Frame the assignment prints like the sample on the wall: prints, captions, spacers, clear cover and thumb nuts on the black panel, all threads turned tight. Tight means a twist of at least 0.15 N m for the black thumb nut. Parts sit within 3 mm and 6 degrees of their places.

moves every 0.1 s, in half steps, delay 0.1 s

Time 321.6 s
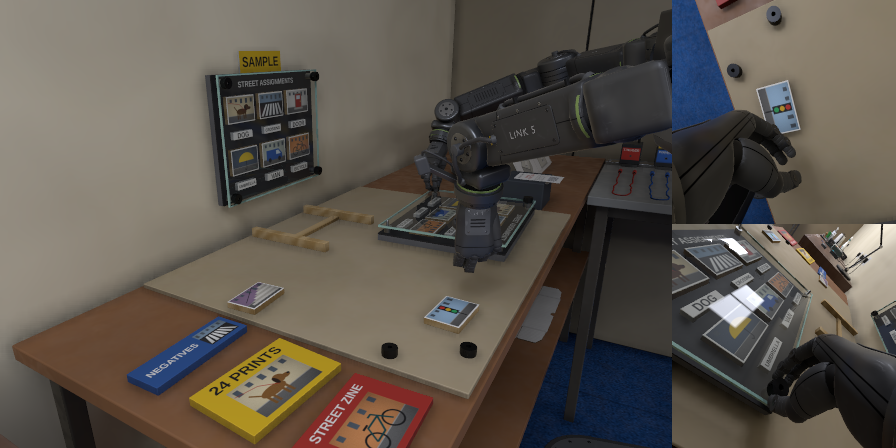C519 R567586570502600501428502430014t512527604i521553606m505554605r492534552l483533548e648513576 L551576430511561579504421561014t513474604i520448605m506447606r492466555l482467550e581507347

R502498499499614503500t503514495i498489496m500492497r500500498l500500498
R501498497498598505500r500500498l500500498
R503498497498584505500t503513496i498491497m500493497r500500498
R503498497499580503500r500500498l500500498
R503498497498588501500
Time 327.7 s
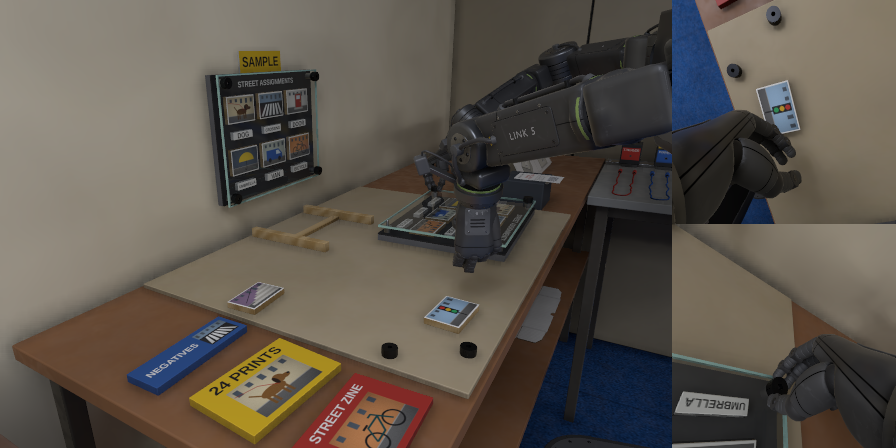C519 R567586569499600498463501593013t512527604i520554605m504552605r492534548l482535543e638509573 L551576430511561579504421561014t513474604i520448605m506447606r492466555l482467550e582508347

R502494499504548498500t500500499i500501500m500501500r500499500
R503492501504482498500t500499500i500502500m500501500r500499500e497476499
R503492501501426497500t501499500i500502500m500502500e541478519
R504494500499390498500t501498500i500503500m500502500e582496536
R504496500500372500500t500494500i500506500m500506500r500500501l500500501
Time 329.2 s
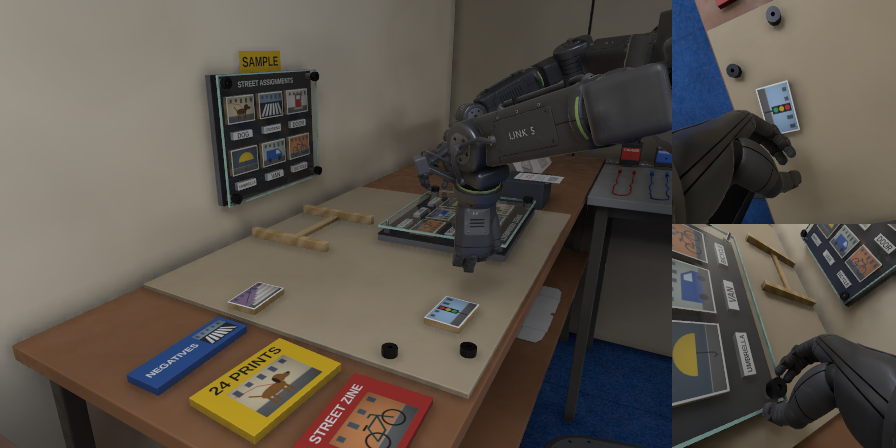C519 R568586570502600501405502470032t513517604i520562605m505561605r492533555l482533548e654509577 L551576430511561579504421561014t513474604i520448605m506447606r492466555l482467550e582507347

R498496496497378503500t500504500i499498500m500498500
R498496495495370504500t500509498i499496499m500496498r500501498l501500500
R499496494495366502500t500501500i500499500m500499500r500500499l500500501e391532457
R499496494496372502500t500506499i500496500m500496500r500500499l500500499
R500494496498406501500t500497501i500500501m500501501r500500501l500500501
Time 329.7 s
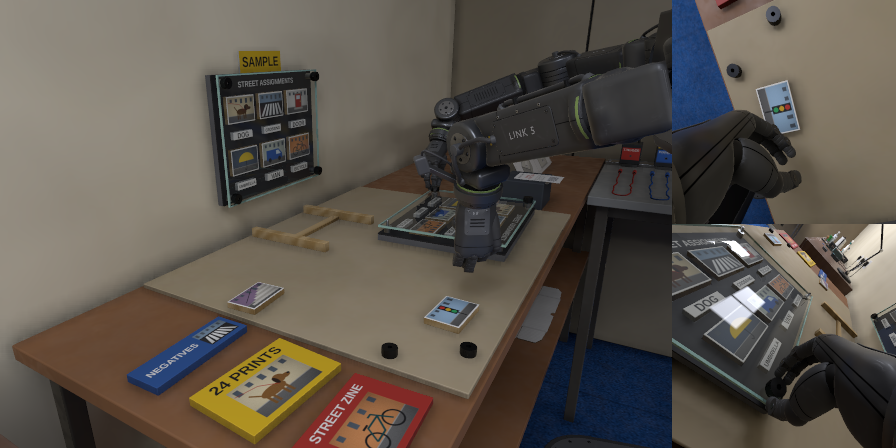C519 R567586570501600500460501408023t513523604i520558605m505558605r492534555l482533550e638517572 L551576430511561579504421561014t513474604i520448605m506447606r492466555l482467550e582507347

R500496496500446500500
Rt500496501
R504498498i500501500
Rt500499500
hold
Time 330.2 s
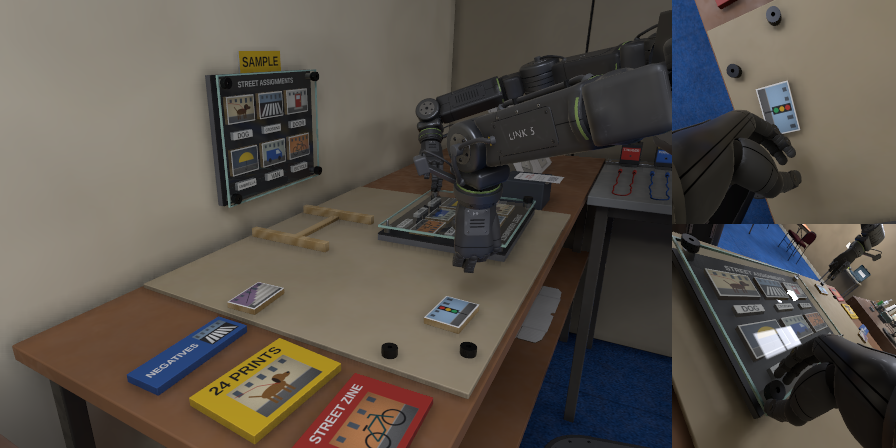C519 R567585569500600500491500400026t513520605i520558606m505559605r492534556l482533550e631518568 L551576430511561579504421561014t513474604i520448605m506447606r492466555l482467550e582507347

R502500499t500506500i500494500m500495500
R502504499t500505500
R503506501t500505500m500495500
Rt500502499i500499499m500500499
R502502499500522500500t500507498i500497499m500498499r500500498l500500499
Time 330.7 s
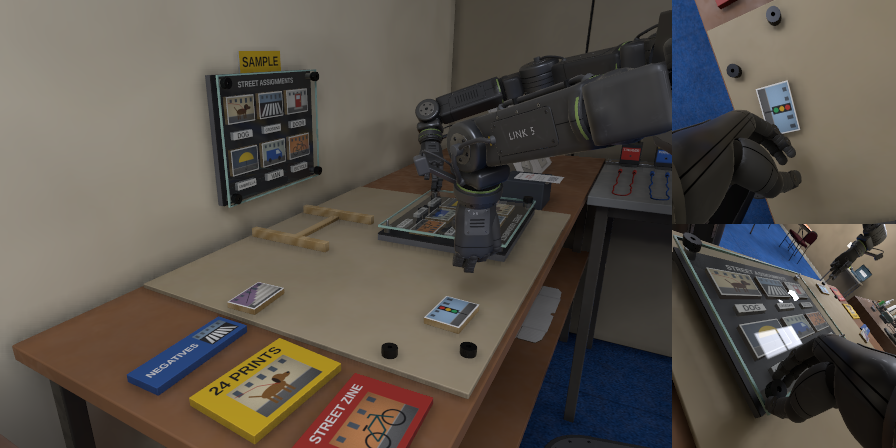C519 R567586569500600500491500400017t513524605i520553606m505554605r492534556l482533550e631518568 L551576430511561579504421561014t513474604i520448605m506447606r492466555l482467550e582507347

R502502499500562500500t501511496i499495498m500496498l500500498
R504500498500600500500t501512496i499494498r500500497l501500498e594478543
R504498500501622502500i499494498m499495498l501500498
R504498500501630502500t501513496i499493498m499494498r500500498l501500498
R504498500499630503500t502514496i499492498m499493498r500500498e585460528
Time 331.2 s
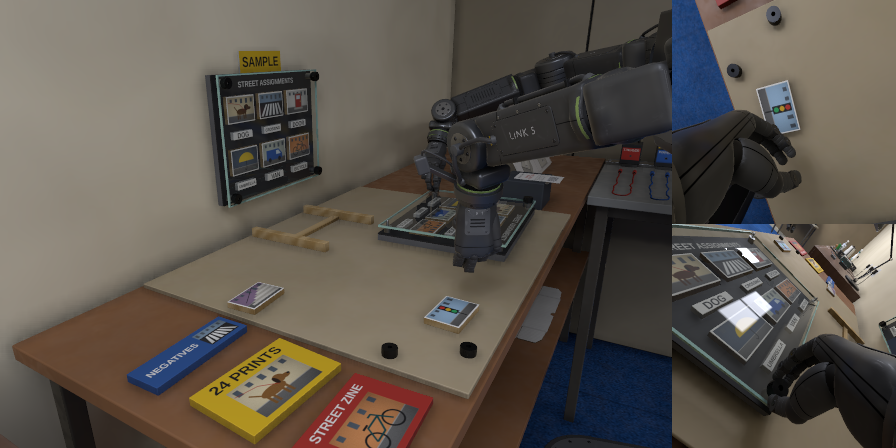C519 R567586570502600502435503424014t512526603i520553605m505554604r492534552l482533547e647514575 L551576430511561579504421561014t513474604i520448605m506447606r492466555l482467550e582507347

R504498498497620503500t502515495i498491497m500492497r500500498l500500498
R504498498498606505500t502514496r500500498l500500498
R503498497498590505500r500500498e522472505
R503498497499582503500r500500498l500501498
R503500497499584503500
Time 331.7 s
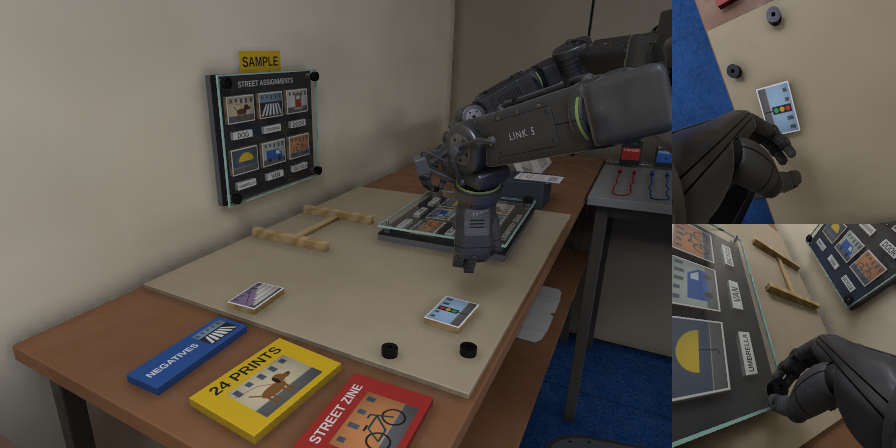C519 R567586569502600500401502487014t512527604i520553605m505554605r492534550l482533545e655507578 L551576430511561579504421561014t513474604i520448605m506447606r492466555l482467550e582507347

R502500499501594502500
R502498499501610502500m500491496r500501499l500501499
R501498502503622503500
R501498502503632503500e439518486
R501498502503636503500
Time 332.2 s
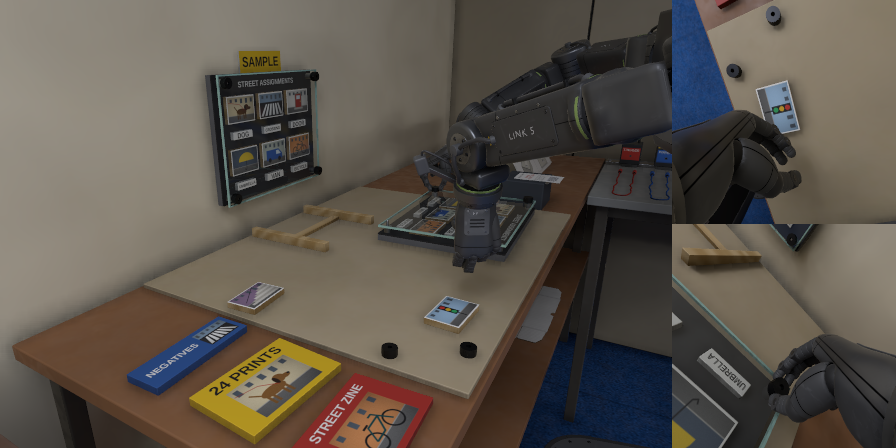C519 R567586569501600498419502558014t512528604i520553605m505555604r492535548l482535543e652510577 L551576430511561579504421561014t513474604i520448605m506447606r492466555l482467550e582507347

R503498501503636501500t503513496i499490497r500501499e401504470
R502500499502636499500e383484458
R502498499504614498500t501507498i499495499m500495499e391462457
R502494499505574498500t499500500i499500500m500501500r500499501
R504492500505514498500t500499500i499501500m500501500e470470487
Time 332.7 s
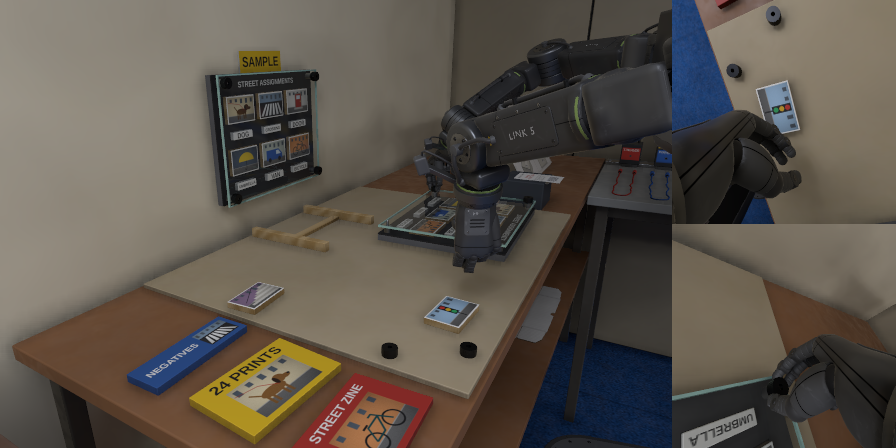C519 R567586569499600498488502599015t512527604i520554605m505555605r492535547l482535543e633507571 L551576430511561579504421561014t513474604i520448605m506447606r492466555l482467550e582507347

R505492502504452498500t500498500i499502500m500501500e522476510
R505492502500404500500t500498500i500502500m500502500e563484529
R504494500500378500500t500498500i500503500m500503500e593504537 Le497500503
R503496501501368502500t500493500i500505500m500505500r500500502l500500501
R503498501501366502500r500498503l501498503
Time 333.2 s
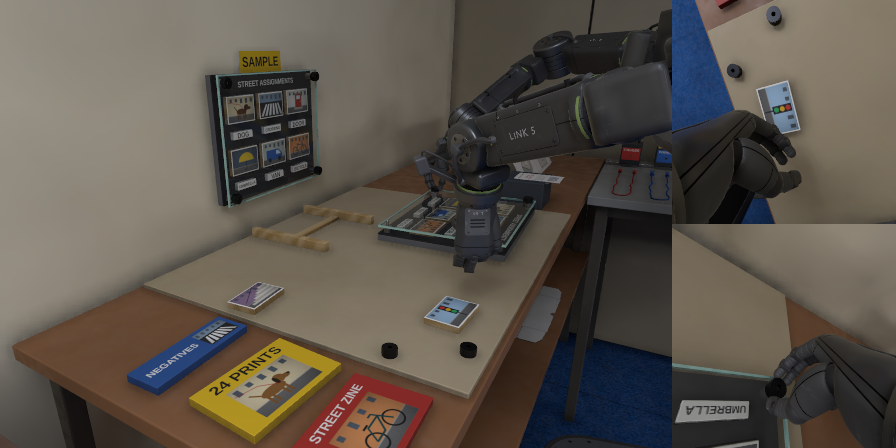C519 R567586569501600499437502578024t512523604i520558605m505559605r492534549l482535543e645505575 L551576430511561579504421561014t513474604i520448605m506447606r492466555l482467550e582507347

R502496504501368502500i500503500r500500505l500498504e576506518
R503496501501372502500r500500503l500499502e556506512
R502496504502384504500r500500502l500500501e534506507
R500494504501400506500r500500502l500500501
R498494505501414506500
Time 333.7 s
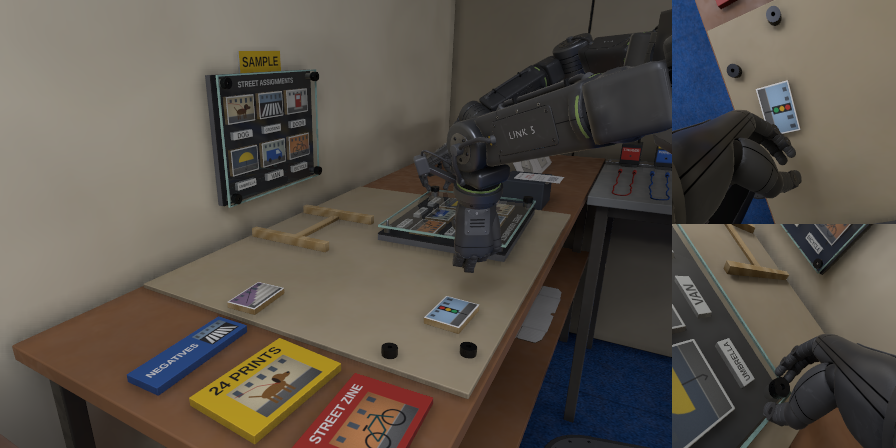C519 R568586569503600500400503503031t512518604i520561605m505561605r492533553l482533547e655506578 L551576430511561579504421561014t513474604i520448605m506447606r492466555l482467550e581507347

R496494506500420504500l500500501
R497496503499414503500r500500501l501500503
R497496499499398503500
R498496496497384503500i500499500l500500502
R498496495497372503500t501505500i500497500m500498500l500500499
